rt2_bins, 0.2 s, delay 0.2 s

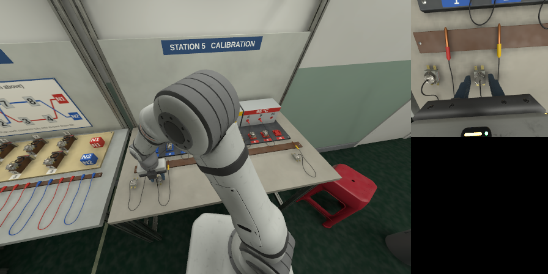R 292 411 28, 0 1 -100, 29 -96 0, 40. Base. Head 5 46. Camera 4 157 637, 69 6 -72, 9 -100 0

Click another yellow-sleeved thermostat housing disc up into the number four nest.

0 128 128 127 128 128 128 161 128 128 128 128 128
